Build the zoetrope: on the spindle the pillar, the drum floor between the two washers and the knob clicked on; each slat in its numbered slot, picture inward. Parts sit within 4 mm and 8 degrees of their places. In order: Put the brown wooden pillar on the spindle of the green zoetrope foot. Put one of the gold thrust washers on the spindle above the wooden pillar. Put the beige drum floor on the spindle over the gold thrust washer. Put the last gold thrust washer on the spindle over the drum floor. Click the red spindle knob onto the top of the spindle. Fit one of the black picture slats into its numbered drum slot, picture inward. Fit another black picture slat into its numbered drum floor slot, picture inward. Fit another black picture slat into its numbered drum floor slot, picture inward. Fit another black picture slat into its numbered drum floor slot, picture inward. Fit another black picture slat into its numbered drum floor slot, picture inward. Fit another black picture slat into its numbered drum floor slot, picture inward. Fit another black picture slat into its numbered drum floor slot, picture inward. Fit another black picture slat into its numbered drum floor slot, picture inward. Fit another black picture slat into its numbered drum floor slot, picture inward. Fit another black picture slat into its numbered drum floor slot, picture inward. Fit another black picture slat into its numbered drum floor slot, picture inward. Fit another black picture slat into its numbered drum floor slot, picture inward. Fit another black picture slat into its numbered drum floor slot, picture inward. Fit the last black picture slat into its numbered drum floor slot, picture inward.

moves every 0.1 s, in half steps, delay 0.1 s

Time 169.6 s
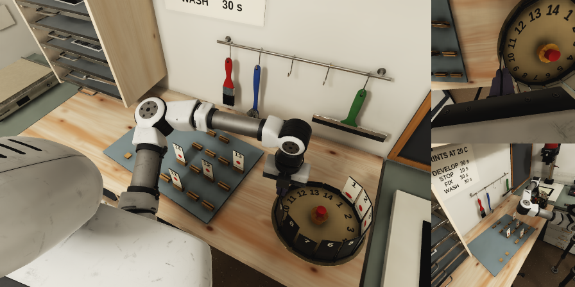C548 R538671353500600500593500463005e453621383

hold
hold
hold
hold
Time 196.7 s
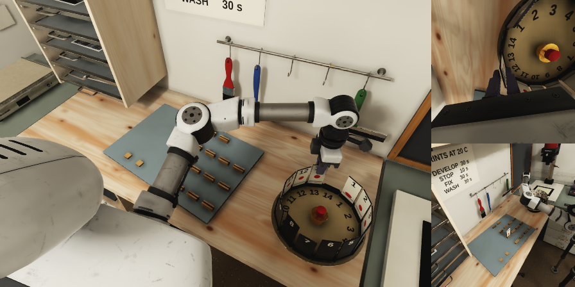C548 R570671371499600500486500401021e480622376

hold
hold
hold
R500484500502500498500
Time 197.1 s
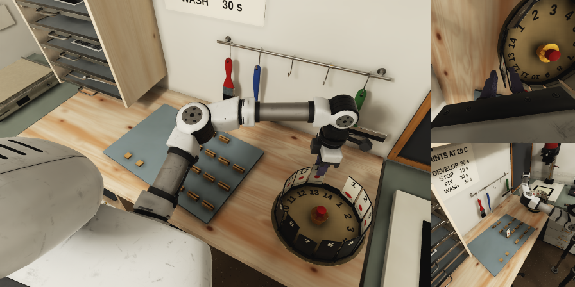C548 R570671371499600500486500401026e480622376

R500466500
R496446501
R486436503
R458444514
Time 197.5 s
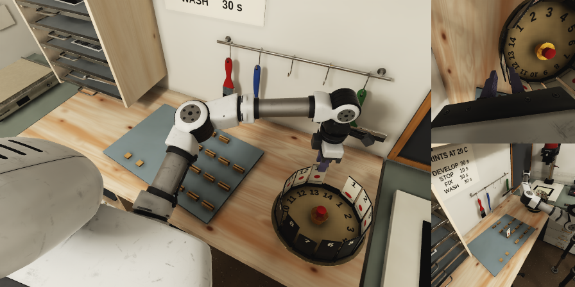C548 R570664372500600501486501401026e480619375

R424462525
R397482536498504500500
R382500541498506500500
R376512542500512502500
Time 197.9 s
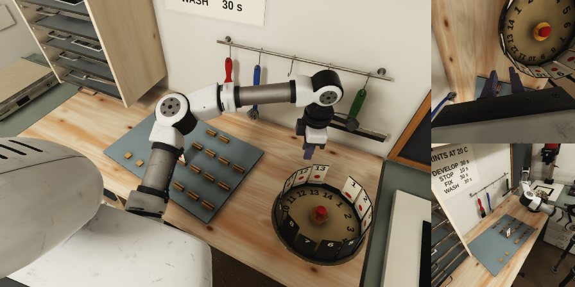C548 R552655378501600500484500401026e459614379

R376520542500518502500
R377522544498522500500
R377524544498524500500
R377524544498526502500
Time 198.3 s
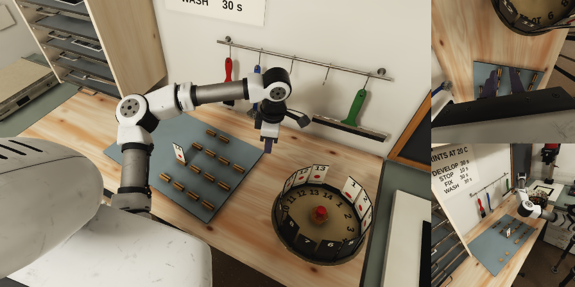C548 R525659387501600500471501404026e433619381

R376526542500526502500
R379524544500526502500
R379524546498524502500e397512462
R379524546498522500500e404506454
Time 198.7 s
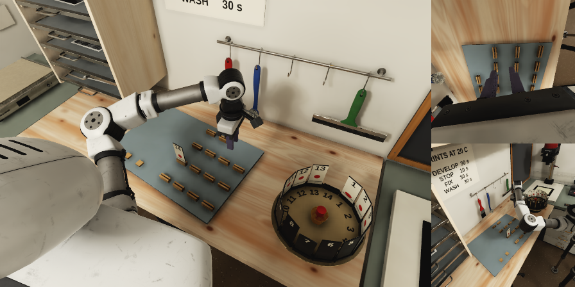C548 R501664396501600501455501411026e415625378

R379522544500520500500e410522455
R379524544500516502500e420530456
R385524544500510502500e431502448
R400522539e444492451
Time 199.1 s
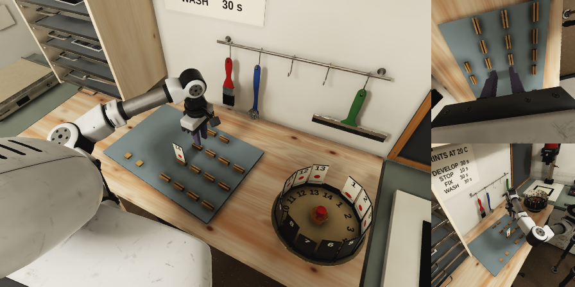C548 R472670407501600500441500419026e391628365

R419520531500502500500e459504464
R443524521
R466526514
R485524507
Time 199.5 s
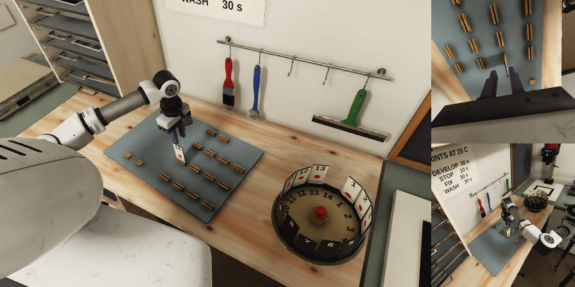C548 R457674413501600500440501420026e385630360

R496518501
R500512500
hold
R500502500
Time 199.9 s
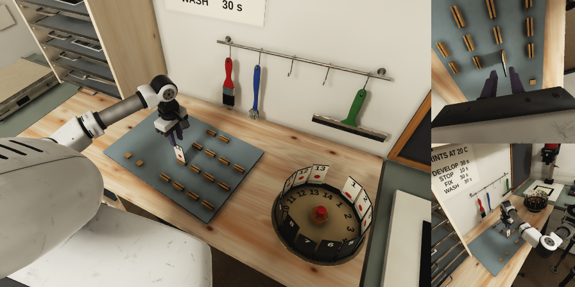C548 R455678413501600500440500420026e383632359

hold
hold
R502512500
R502526500
R502538500
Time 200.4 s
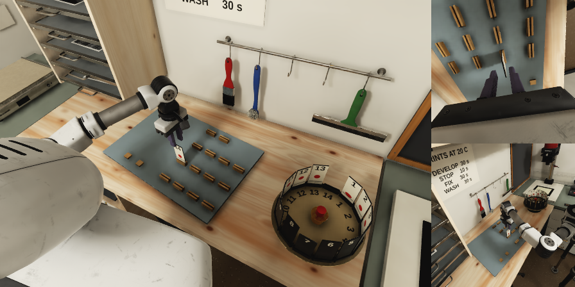C548 R455680413501600500440501420026e383633359

R502542500
R500532500
R500516500
hold
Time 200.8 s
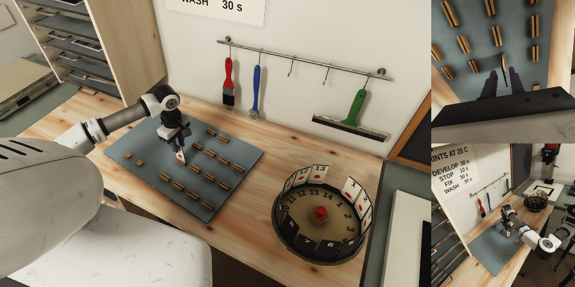C548 R456687413501600500440500420026e383636360

hold
R500500500500500500474
hold
hold
hold
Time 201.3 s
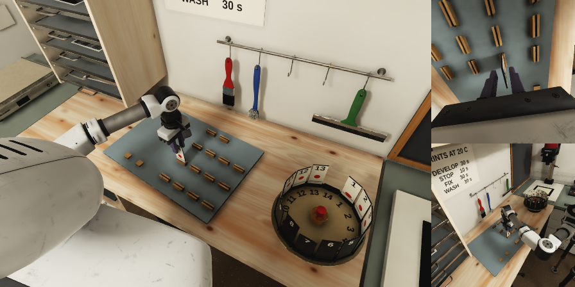C548 R456688413501600500440501420016e383636360

hold
hold
hold
hold
R500484500
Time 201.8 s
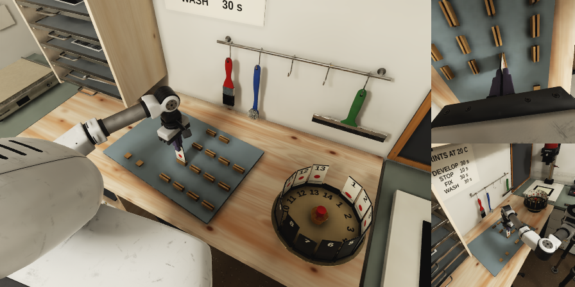C548 R455688413501600500440501420002e383636360

R502464500
R510438498
R525420492
R555416481
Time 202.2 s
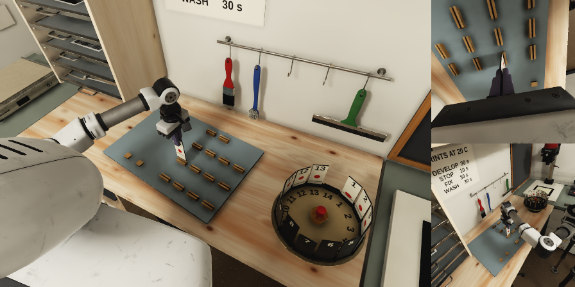C548 R457678413501600500440501420002e384633360

R586422472
R607434466
R616448459
R619456455500498500500
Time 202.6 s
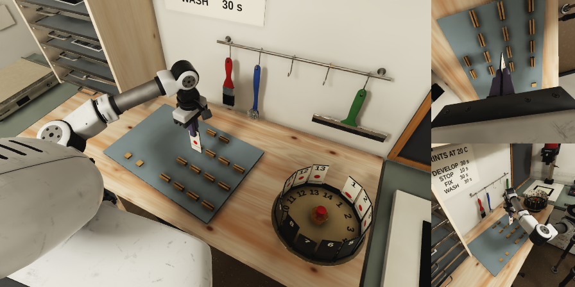C548 R476662407501600500440500420002e395622366

R619462455
R620464452
R620466448
R617466447500498500500e600476525
